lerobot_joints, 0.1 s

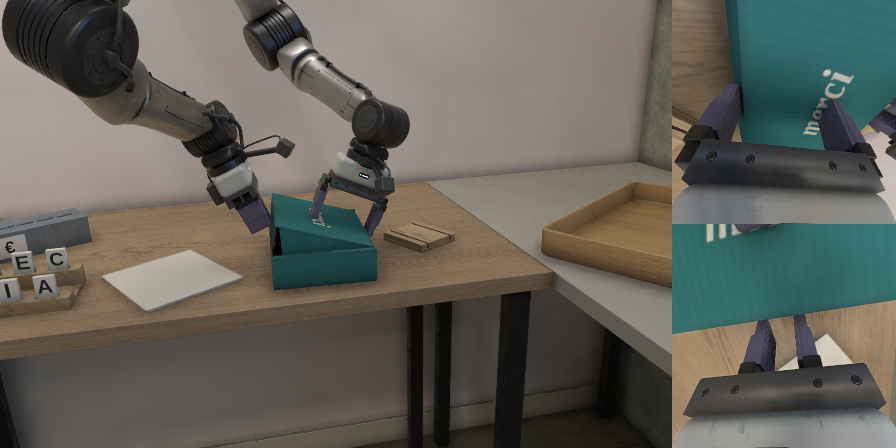R joints -34 -1 -47 90 -51 -61 78, 86 18 883, 38 -10 -92, -27 -96 0, 24. L joints 26 6 -88 72 50 -82 -34, 225 -21 874, -39 11 -92, -88 24 40, 90. Torso joints 652. Base. Camera -139 -894 1181, 35 88 -32, 92 -39 -4
{"right_j1.pos": -33.5, "right_j2.pos": -1.1, "right_j3.pos": -47.3, "right_j4.pos": 89.9, "right_j5.pos": -51.0, "right_j6.pos": -61.4, "right_j7.pos": 78.0, "right_grip.pos": 26, "left_j1.pos": 26.5, "left_j2.pos": 6.2, "left_j3.pos": -87.9, "left_j4.pos": 71.5, "left_j5.pos": 49.7, "left_j6.pos": -81.7, "left_j7.pos": -34.2, "left_grip.pos": 96, "t1.pos": 652.2, "forward.pos": 0.0, "left.pos": 0.0, "turn_left.pos": 0.0}

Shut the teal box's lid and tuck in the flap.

{"right_j1.pos": -32.5, "right_j2.pos": -1.6, "right_j3.pos": -45.8, "right_j4.pos": 89.0, "right_j5.pos": -44.9, "right_j6.pos": -61.5, "right_j7.pos": 74.3, "right_grip.pos": 26, "left_j1.pos": 25.6, "left_j2.pos": 7.5, "left_j3.pos": -89.1, "left_j4.pos": 74.4, "left_j5.pos": 45.5, "left_j6.pos": -79.2, "left_j7.pos": -31.5, "left_grip.pos": 95, "t1.pos": 652.0, "forward.pos": -0.1, "left.pos": 0.0, "turn_left.pos": 0.0}
